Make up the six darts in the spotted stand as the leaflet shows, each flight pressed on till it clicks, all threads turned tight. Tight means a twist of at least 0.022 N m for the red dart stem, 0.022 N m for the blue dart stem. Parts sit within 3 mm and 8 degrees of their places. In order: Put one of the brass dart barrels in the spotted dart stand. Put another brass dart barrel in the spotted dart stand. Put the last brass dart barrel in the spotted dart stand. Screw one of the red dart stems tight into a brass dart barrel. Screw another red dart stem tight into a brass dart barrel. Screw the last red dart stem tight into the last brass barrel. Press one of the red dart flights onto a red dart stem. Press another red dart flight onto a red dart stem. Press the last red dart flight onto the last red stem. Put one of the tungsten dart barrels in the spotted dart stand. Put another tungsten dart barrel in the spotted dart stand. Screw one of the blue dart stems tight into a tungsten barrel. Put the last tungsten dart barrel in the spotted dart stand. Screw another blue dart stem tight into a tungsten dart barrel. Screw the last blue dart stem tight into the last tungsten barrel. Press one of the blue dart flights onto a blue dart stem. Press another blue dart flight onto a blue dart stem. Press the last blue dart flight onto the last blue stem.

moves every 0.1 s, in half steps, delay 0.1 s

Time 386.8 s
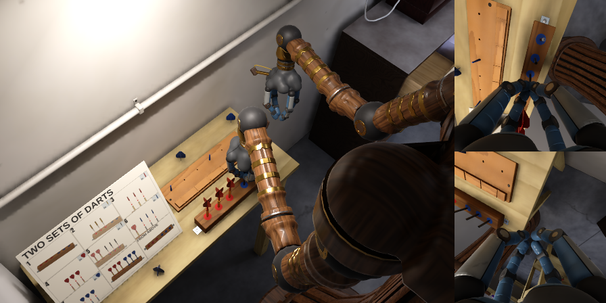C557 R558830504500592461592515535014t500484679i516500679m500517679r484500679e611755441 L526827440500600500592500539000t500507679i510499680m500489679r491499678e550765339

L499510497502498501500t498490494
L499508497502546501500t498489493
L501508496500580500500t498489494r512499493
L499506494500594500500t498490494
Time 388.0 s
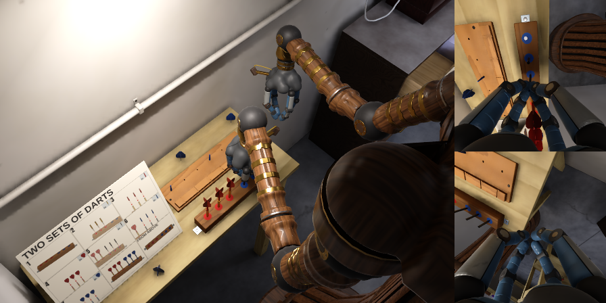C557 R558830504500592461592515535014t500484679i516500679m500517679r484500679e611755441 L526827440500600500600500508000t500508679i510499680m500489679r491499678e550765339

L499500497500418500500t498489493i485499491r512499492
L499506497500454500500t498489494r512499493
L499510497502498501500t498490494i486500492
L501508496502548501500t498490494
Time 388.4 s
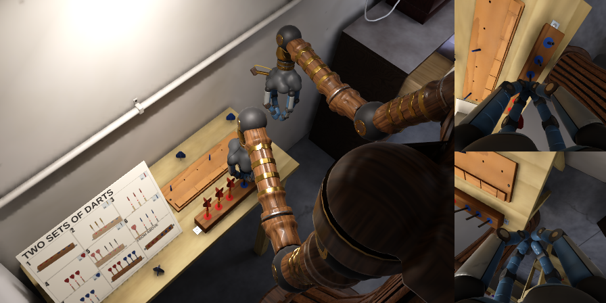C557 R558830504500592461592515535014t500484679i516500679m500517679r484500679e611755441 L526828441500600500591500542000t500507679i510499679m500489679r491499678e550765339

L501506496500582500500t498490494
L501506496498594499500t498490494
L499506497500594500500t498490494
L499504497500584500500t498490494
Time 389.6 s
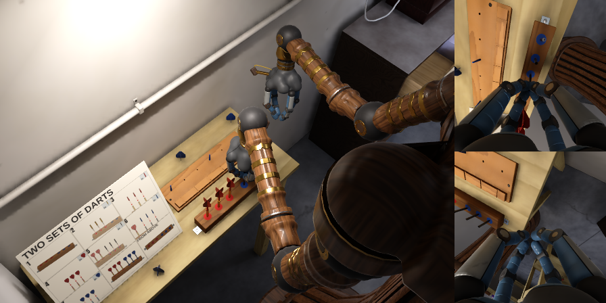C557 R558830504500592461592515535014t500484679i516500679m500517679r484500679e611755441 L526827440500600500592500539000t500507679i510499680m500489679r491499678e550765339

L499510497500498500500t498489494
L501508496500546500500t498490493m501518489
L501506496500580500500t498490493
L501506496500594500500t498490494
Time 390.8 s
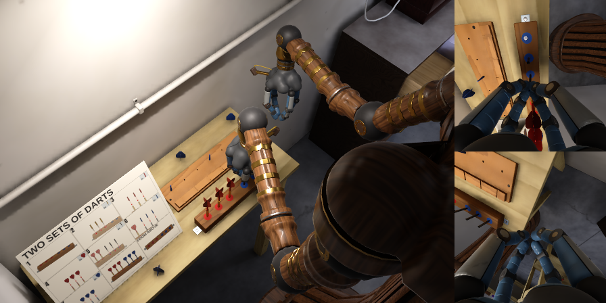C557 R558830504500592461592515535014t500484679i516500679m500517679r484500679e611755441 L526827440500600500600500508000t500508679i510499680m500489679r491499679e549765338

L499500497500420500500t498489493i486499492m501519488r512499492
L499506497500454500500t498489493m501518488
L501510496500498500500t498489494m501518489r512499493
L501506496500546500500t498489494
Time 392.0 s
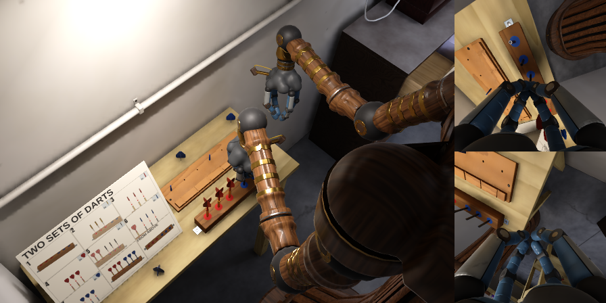C557 R558830504500592461592515535014t500484679i516500679m500517679r484500679e611755441 L526828440500600500591500459000t500508679i510499679m500489679r491499678e549765339

Lt498490494
L501504496t498490494
L501498496t498490494
L501494496500490500500t498490494
L501496496500454500500t498490494m501517489r511499494
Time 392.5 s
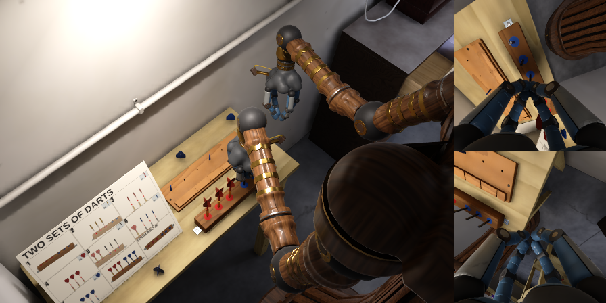C557 R558830504500592461592515535014t500484679i516500679m500517679r484500679e611755441 L526828440500600500592499460000t500508679i510499679m500489679r491499678e549765339

L502496497500422500500t498492496i490500495m501514492r508499496e508498506
L502498497502410501500t498491495i489500494m501516491r510499495
L501498498502406501500t498490494i487500492m501518489r511499493
L498500496500418500500t498489493i485499491m501519488r512499492
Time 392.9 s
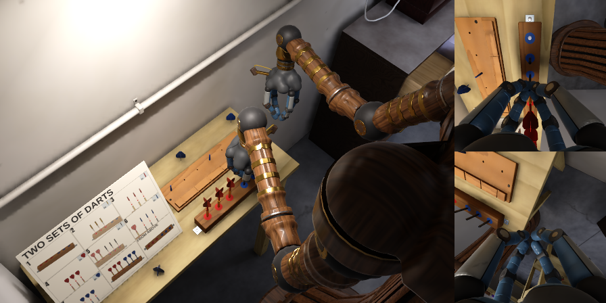C557 R558830504500592461592515535014t500484679i516500679m500517679r484500679e611755441 L527827440500600500599500517000t500508679i510499680m500489679r491499678e550765339

L498506496500454500500t498489494m501518489r512499493
L499510497500498500500t498489494i486499492
L501508496500548500500t498490494
L501508496500582500500t498490493
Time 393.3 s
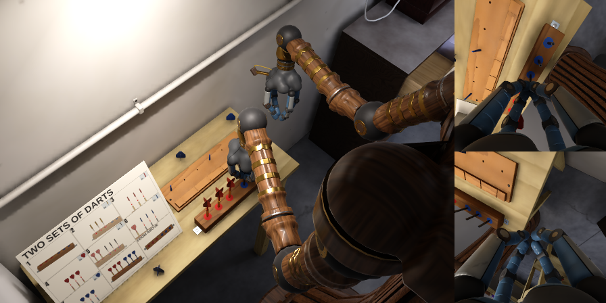C557 R558830504500592461592515535014t500484679i516500679m500517679r484500679e611755441 L526828441500600500593500537000t500507679i510499679m500489679r491499678e550765339

L501508496500592500500t498490494
L499508497500594500500t498490494
L498506496500584500500t498490494
L499498494500550500500t498489494
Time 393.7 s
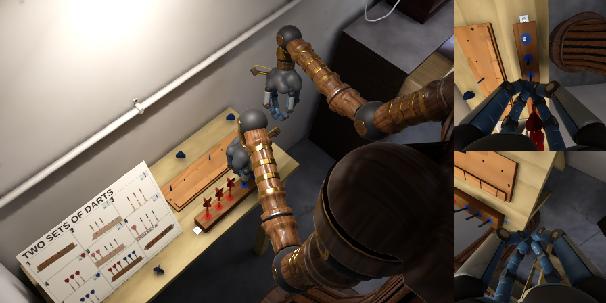C557 R558830504500592461592515535014t500484679i516500679m500517679r484500679e611755441 L526828441500600500596500471000t500508679i510499679m500489679r491499678e550765339

L501494496500506500500t498489494
L501496496500456500500t498490494i487500492m501517489r511500493
L501496496500420500500t498492495i490500494m501514491r508500495
L502498497500408500500t498491495i489500494m501516491r509500495
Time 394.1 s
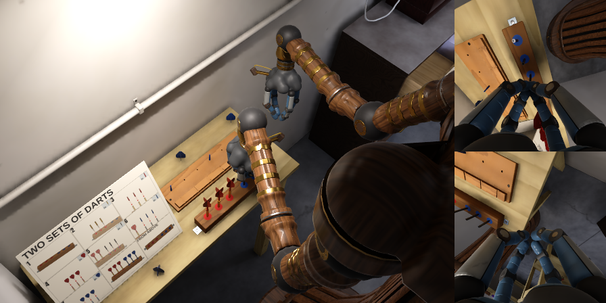C557 R558830504500592461592515535014t500484679i516500679m500517679r484500679e611755441 L526827440500600500598500481000t500508679i510499679m500489679r491500678e550765338

L501498498500406500500t498490494i487499493m501517489r511499494
L499500497500418500500t498489494i486499492m501518489r512499493
L499506497500456500500t498489494
L499510497500500500500t498489493
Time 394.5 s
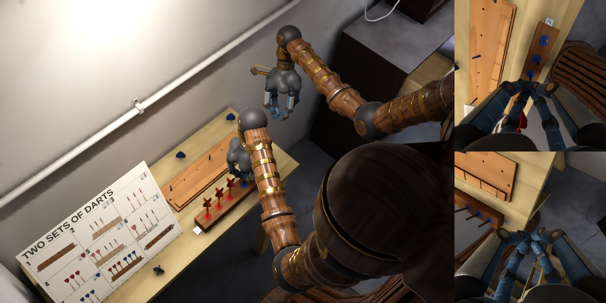C557 R558830504500592461592515535014t500484679i516500679m500517679r484500679e611755441 L526828440500600500590500543000t500508679i510499679m500490679r491500678e550765339

L501508496500546500500t498489493
L501508496500580500500t498489493
L501508496500594500500t498489494
L498506496500596500500t498489494
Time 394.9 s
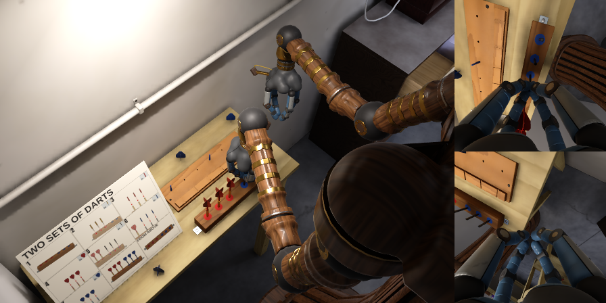C557 R558830504500592461592515535014t500484679i516500679m500517679r484500679e611755441 L527828441500600500600500505000t500508679i510499679m500490679r491499678e550765339

L498504496500584500500t498489494
L501500496500548500500t498489493
L501494496500504500500t498489493
L501494496500456500500t498489493
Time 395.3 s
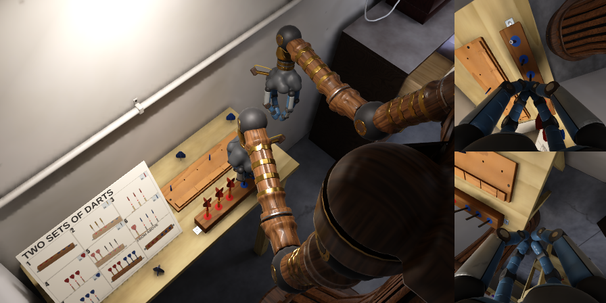C557 R558830504500592461592515535014t500484679i516500679m500517679r484500679e611755441 L526828440500600500592500460000t500508679i510499679m500489679r491499678e549765338

L501496496500422500500t498491494i488500493m501516490r510499494
L501498496500408500500t498489494i486500492m501518489r511499493
L499498497500406500500t498489494
L501500498501420498500t498489494i486499492
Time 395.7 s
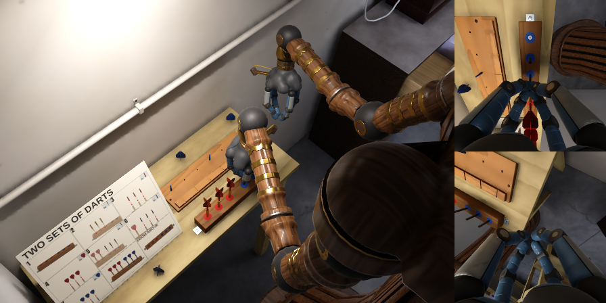C557 R558830504500592461592515535014t500484679i516500679m500517679r484500679e611755441 L526827440500600500599500517000t500508679i510499679m500490679r491500678e550765339

L499508497501456498500t498489493
L499512497500498500500t498489493
L501508496500546500500t498489494
L501506496500580500500t498489494
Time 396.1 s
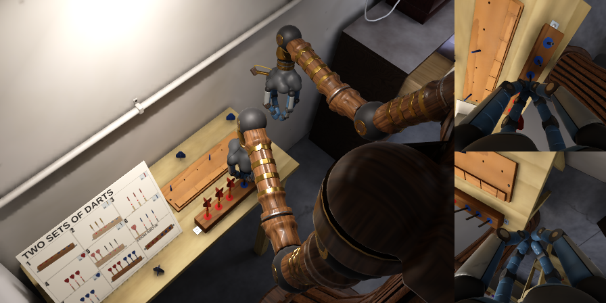C557 R558830504500592461592515535014t500484679i516500679m500517679r484500679e611755441 L526828441500600500593500537000t500508679i510499679m500489679r491499678e550765339

L498506496500594500500t498489494m500518489
L499508497500596500500t498489494
L501504496500584500500t498489493
L501498496500548500500t498489493m501518489
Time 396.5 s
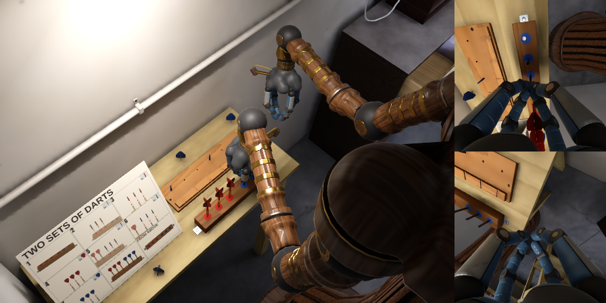C557 R558830504500592461592515535014t500484679i516500679m500517679r484500679e611755441 L526828441500600500596500471000t500508679i510499679m500489679r491499678e549765339

L501494496500504500500t498489493
L499494497500456500500t498490494i487500493m501517490r511500495
L499496497500422500500t498492495i490500495m501514491r508500496
L502498497500408500500t498491495i489500494m501516491r509500495
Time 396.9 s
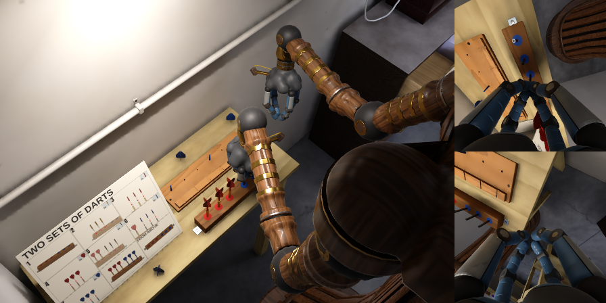C557 R558830504500592461592515535014t500484679i516500679m500517679r484500679e611755441 L526827440500600500598500481000t500508679i510499680m500489679r491500678e549765339

L502498497500406500500t498490494i487499492m501517489r511499493
L499500497500418500500t498489493i486499491m501518488r512499493
L499506497500456500500t498489493i486499492m501518489
L499510497502500501500t498489493
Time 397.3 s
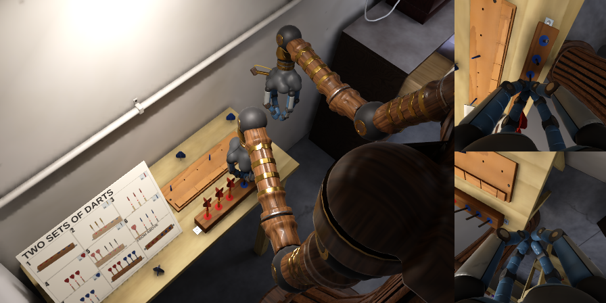C557 R558830504500592461592515535014t500484679i516500679m500517679r484500679e611755441 L526828440500600500590500544000t500508679i510499679m500490678r491500678e550765339

L501508496502546501500t498489493
L499506494500580500500t498489494
L499506494500594500500t498489494i486500492
L499508497500596500500t498489494
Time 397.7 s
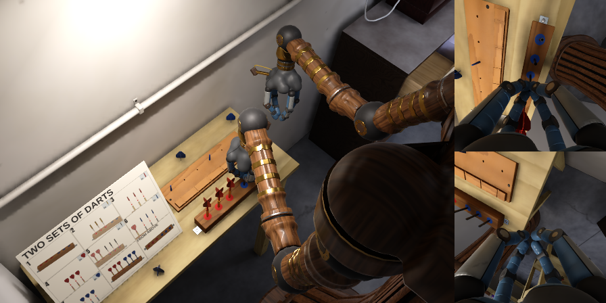C557 R558830504500592461592515535014t500484679i516500679m500517679r484500679e611755441 L526828440500600500600500505000t500508679i510499679m500490679r491500678e549765338

L499506497500584500500t498489493
L501498496498548499500t498489493
L501494496498504499500t498489493
L499494497500456500500t498490494i487500493m501517490r511499494
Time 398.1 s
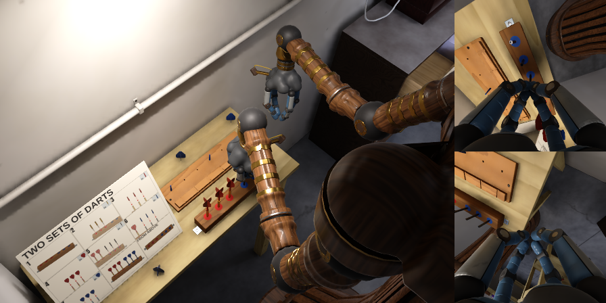C557 R558830504500592461592515535014t500484679i516500679m500517679r484500679e611755441 L526828440500600500592500460000t500508679i510499679m500490679r491500678e549765339

L499496497500420500500t498492496i490500495m501514492r508500496
L501498496500408500500t498491495i489500494m501515491r509500495
L501498496500408500500t498489494i487499492m500517489r511499493
L501500496502420501500t498488493i486499492m500518489r512499493
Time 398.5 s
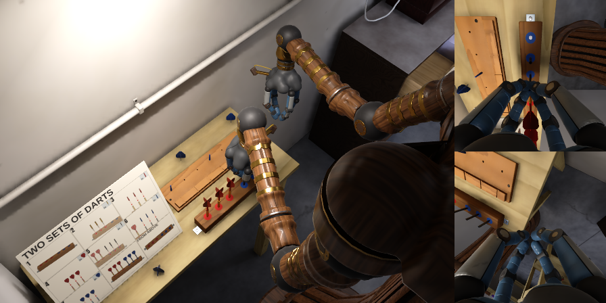C557 R558830504500592461592515535014t500484679i516500679m500517679r484500679e611755441 L526827440500600500599500517000t500508679i510499680m500490679r491500678e549765339

L499506497502454501500t498489493
L501510498500498500500t498489493
L499508497500546500500t498489493
L501508496500580500500t498489494
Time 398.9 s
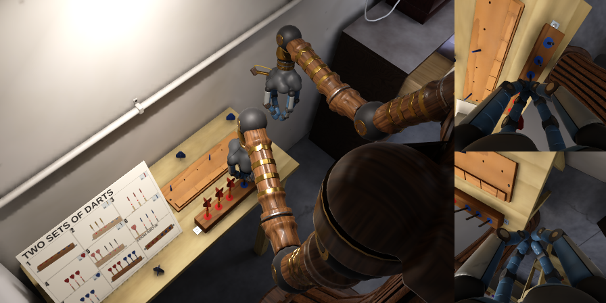C557 R558830504500592461592515535014t500484679i516500679m500517679r484500679e611755441 L526828441500600500593500537000t500508679i510499679m499490679r491500678e550765339

L501506496500594500500t498489494i486500492m501517489
L499506494500596500500t498489494
L501508496500584500500t498489493e504500505
L499508497500548500500t498489493
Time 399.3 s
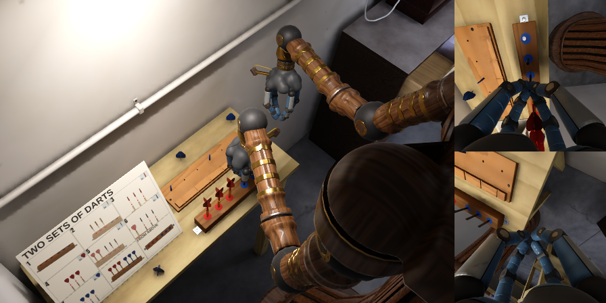C557 R558830504500592461592515535014t500484679i516500679m500517679r484500679e611755441 L526828440500600501596500471000t500508679i510499679m500490678r491500678e550765338

L501506496t498489494
Lt498489494
Lt498489494m501517490
Lt498489493
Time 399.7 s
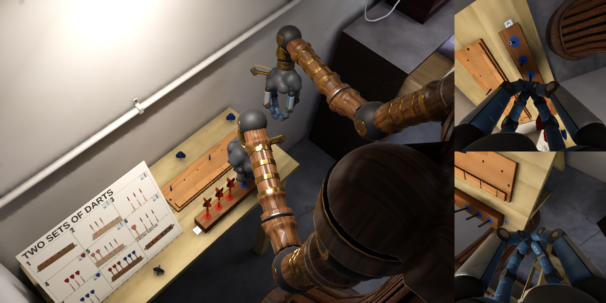C557 R558830504500592461592515535014t500484679i516500679m500517679r484500679e611755441 L526828441500600501591500459000t500508679i510499679m500490678r491500678e550765338

L501498496t498489493
L501494496500490500500t498489494
L499496497500454500500t498490494i487500492m501516490
L499496497500422500500t498492495i490500495m501513492r508500495
L501496496500410500500t498491494i489500494m501515491r510500494
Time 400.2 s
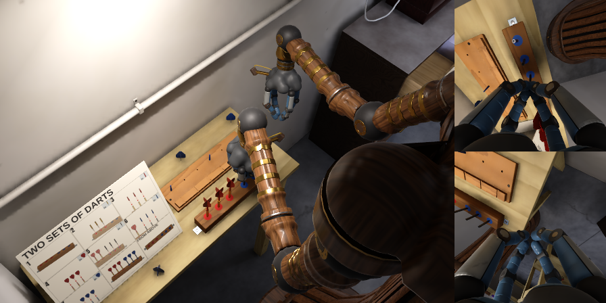C557 R558830504500592461592515535014t500484679i516500679m500517679r484500679e611755441 L526828440500600500598500482000t500508679i510499679m500489679r491500678e550765339

L501498496500408500500t498489494i487500493m501517490r511499494
L499502497500418500500t498489494i486500492r512499493
L499508497500454500500t498489494
L499510497500498500500t498489493
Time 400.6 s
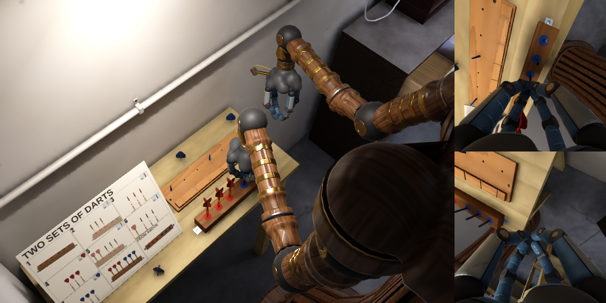C557 R558830504500592461592515535014t500484679i516500679m500517679r484500679e611755441 L526828440500600500590500543000t500508679i510499680m500490679r491500678e550765339

L501508496500546500500t498489493
L501508496500582500500t498489494
L501508496500594500500t498489494i486500492
L498506496500596500500t498489494
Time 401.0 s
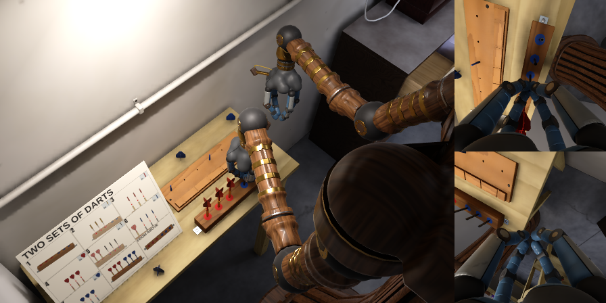C557 R558830504500592461592515535014t500484679i516500679m500517679r484500679e611755441 L526828440500600500600500505000t500508679i510499679m500490679r491500678e550765339

L499504497500584500500t498489493
L501500496500548500500t498489493
L501494496500504500500t498489493
L501494496500456500500t498489494
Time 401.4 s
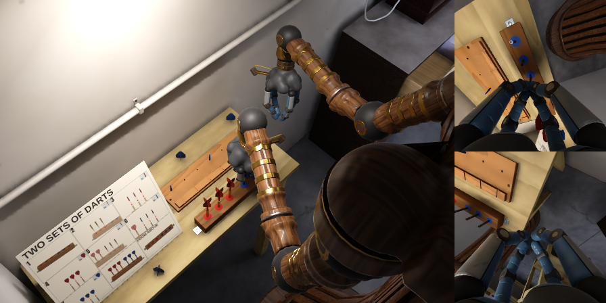C557 R558830504500592461592515535014t500484679i516500679m500517679r484500679e611755441 L526828440500600500592500460000t500508679i510499679m500489679r491500678e550765338

L499496497500422500500t498490494i488500493m501515491r510500494
L501498496500410500500t498489494i486500492m501517490r512500493
L501498496500406500500t498489493m501517489
L499500497500418500500t498489493r512499493
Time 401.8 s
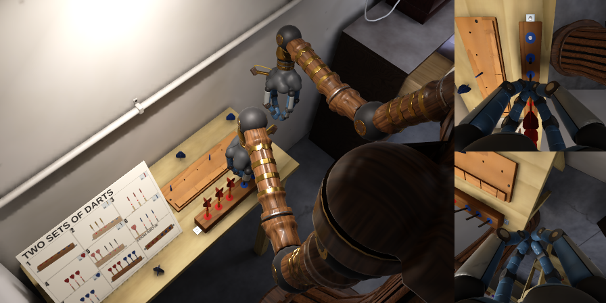C557 R558830504500592461592515535014t500484679i516500679m500517679r484500679e611755441 L526827440500600500599500517000t500508679i510499679m500489679r491500678e550765339

L501506498500454500500t498489493
L499510497500498500500t498489494m501517490
L499508497500548500500t498489494
L501508496500582500500t498489493
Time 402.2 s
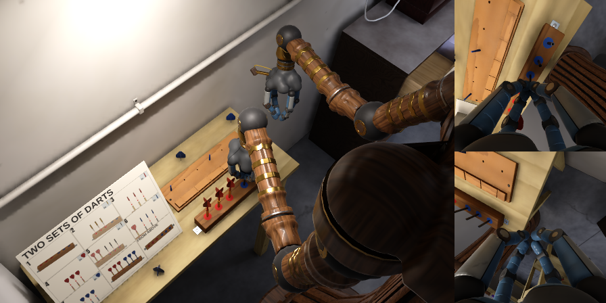C557 R558830504500592461592515535014t500484679i516500679m500517679r484500679e611755441 L526828441500600500593500537000t500508679i510499679m500490678r491500678e550765339

L499506494500594500500t498489493
L499506494500594500500t498489493
L499506497500582500500t498489494
L499498497500548500500t498489494
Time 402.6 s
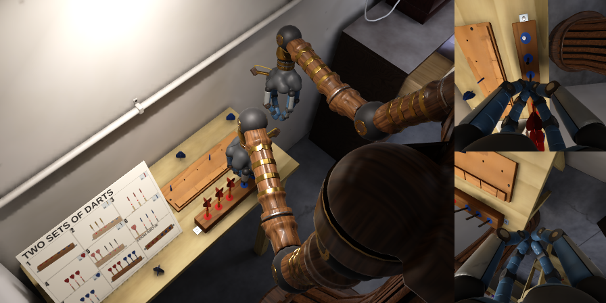C557 R558830504500592461592515535014t500484679i516500679m500517679r484500679e611755441 L526828440500600500596500471000t500508679i510499679m500490679r491500678e549765339

L499494494500506500500t498489494
L501494496500456500500t498489493i487500492m502516490r511500493
L501496498500420500500t498492495i490500494m502513492r508500495
L499498497501408498500t498491494i488500493m502515491r510500494
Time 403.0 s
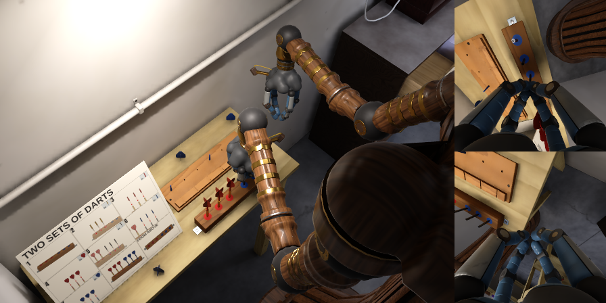C557 R558830504500592461592515535014t500484679i516500679m500517679r484500679e611755441 L526827440500600500598500482000t500508679i510499679m500489679r491500678e550765339

L501498496501408498500t498489494i487500492m501516490r511499494
L501500496500420500500t498488493i486499492m501517490r512499493
L499506497500454500500t498489494
L499510497500498500500t498489493
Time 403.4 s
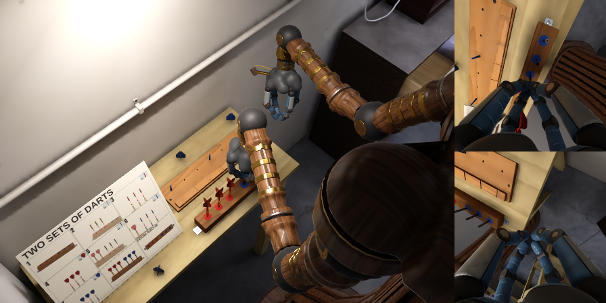C557 R558830504500592461592515535014t500484679i516500679m500517679r484500679e611755441 L526828440500600500590500543000t500508679i510499679m500489679r491500678e550765339

L499508497500546500500t498489493i486500492
L501506496500580500500t498489494
L501506496500594500500t498489494
L499506497500596500500t498489494
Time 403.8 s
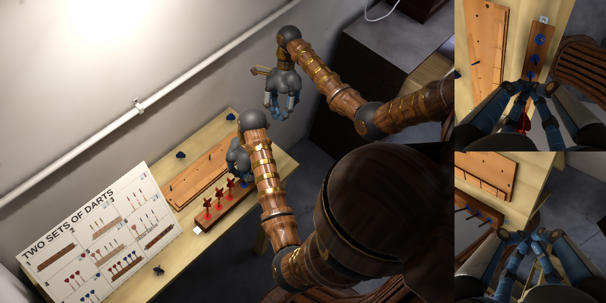C557 R558830504500592461592515535014t500484679i516500679m500517679r484500679e611755441 L526828440500600500600500506000t500508679i510499679m500489679r491500678e550765339

L499504497500584500500t498489493
L501498496500548500500t498489493
L501494496500504500500t498489493
L501494496500456500500t498490494i487500493m501516490r511500494
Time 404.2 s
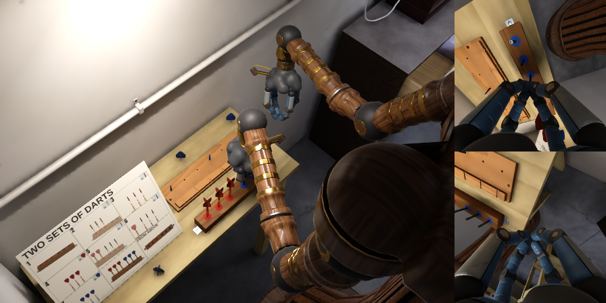C557 R558830504500592461592515535014t500484679i516500679m500517679r484500679e611755441 L526828440500600500592500460000t500508679i510499679m500489679r491500678e549765338

L501496496500422500500t498492495i490500494m501513492r508500495
L502498497500410500500t498491494i488500493m501515491r510500494
L499498497500408500500t498489494i487500493m501516490r511499494
L499500497500418500500t498488493i486500492m501517489r512499493
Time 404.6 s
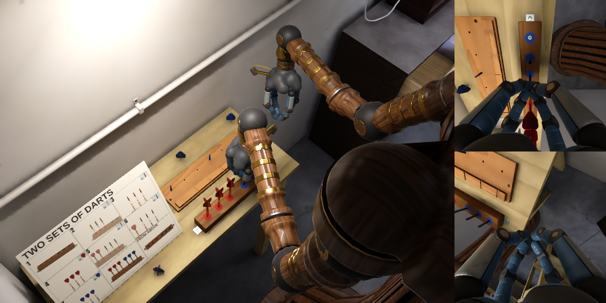C557 R558830504500592461592515535014t500484679i516500679m500517679r484500679e611755441 L526827440500600500597500525000t500508679i510499679m500490679r491500678e550765339

L499506497500454500500t498489494
L499510497502498501500t498489493m501517490
L499508497502546501500t498489493
L501506496500580500500t498489493
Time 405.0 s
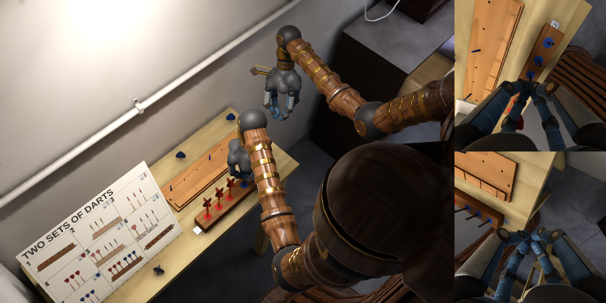C557 R558830504500592461592515535014t500484679i516500679m500517679r484500679e611755441 L526828441500600500593500537000t500508679i510499679m500490678r491500678e550765339

L501506496500594500500t498489494
L499506497500596500500t498489494
L498504496498584499500t498489494
L501498496498548499500t498489493
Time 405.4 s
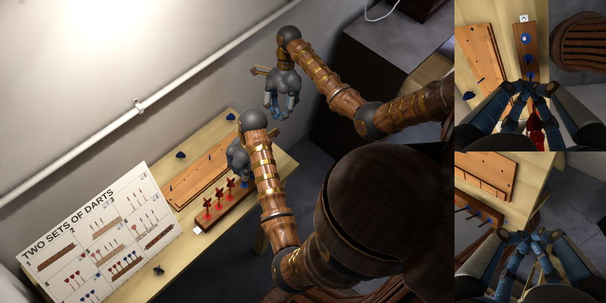C557 R558830504500592461592515535014t500484679i516500679m500517679r484500679e611755441 L526828441500600500596500471000t500508679i510499679m500490679r491500678e549765339

L501494496500504500500t498489493
L501494496500456500500t498489494i487500493m501516491r511500494
L499496497500422500500t498492495i490500494m501513492r508500495
L499498497500408500500t498490494i488500493m501515491r510500494
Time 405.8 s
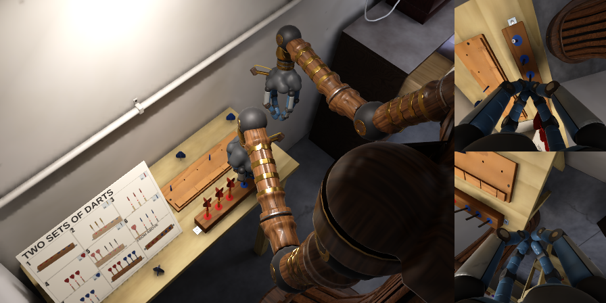C557 R558830504500592461592515535014t500484679i516500679m500517679r484500679e611755441 L526828440500600500598500482000t500508679i510499679m500489679r491500678e549765339

L501498496500406500500t498489494i487500493m501516490r511499494
L501500496502420501500t498488493i486499492m501517489r512499493
L499506497502456501500t498488493
L501510498500498500500t498489493m501517490
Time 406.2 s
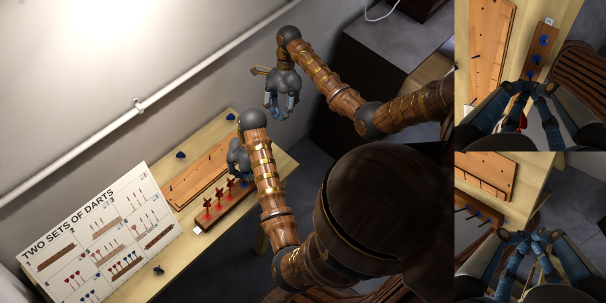C557 R558830504500592461592515535014t500484679i516500679m500517679r484500679e611755441 L526828440500600500590500543000t500508679i510499679m500490679r491500678e550765338

L499508497500546500500t498489493
L501506496500580500500t498489493i486500492
L501506496500594500500t498489494
L498506496500596500500t498489494
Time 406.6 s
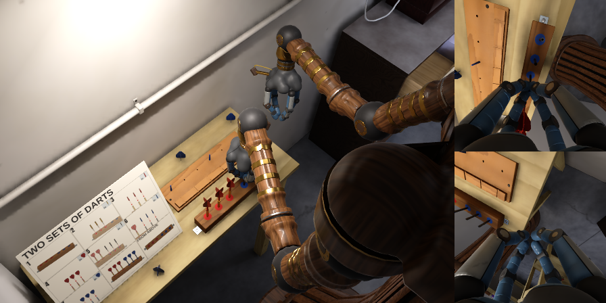C557 R558830504500592461592515535014t500484679i516500679m500517679r484500679e611755441 L527828440500600500600500505000t500508679i510499679m500489679r491500678e549765338

L501506496500584500500t498489494
L501506496500548500500t498489493
Lt498489493
Lt498489493i486501492
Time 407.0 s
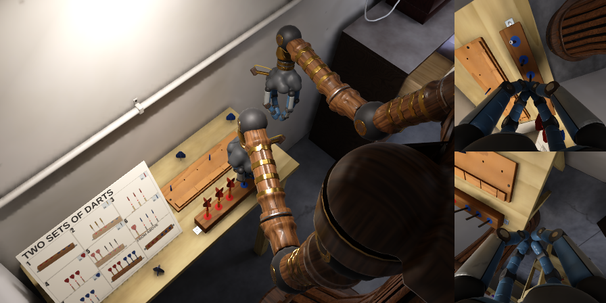C557 R558830504500592461592515535014t500484679i516500679m500517679r484500679e611755441 L526828441500600501591500459000t500508679i510498679m499489679r491500678e549765338

Lt498489494m503517490
Lt498489494
L501498496t498489494r512498493
L501494496500490500500t498489493e506498509
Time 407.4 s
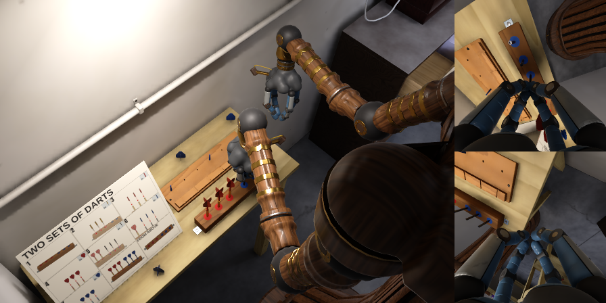C557 R558830504500592461592515535014t500484679i516500679m500517679r484500679e611755441 L526828440500600500591500459000t500508679i510499679m499489679r491500678e549765338

L499496497500454500500t498489494i487501493m503516490r511498494
L502496497500422500500t498492495i490502495m503513492r508498496
L501498496500410500500t498491494i488502493m503515491r510498494
L499498497500408500500t498489493i486501492m502517490r511498493
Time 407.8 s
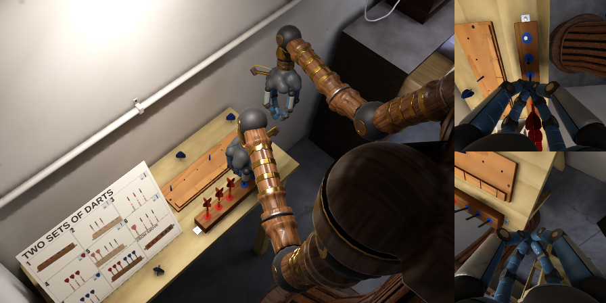C557 R558830504500592461592515535014t500484679i516500679m500517679r484500679e611755441 L527828440500600500600500508000t500508679i510499680m500489679r491499678e550765339

L498500496500418500500t498489493m502517489r512499492
L499506497500454500500t498489493r512499493
L499510497500498500500t498489494
L501508496500546500500t498489494m501517490
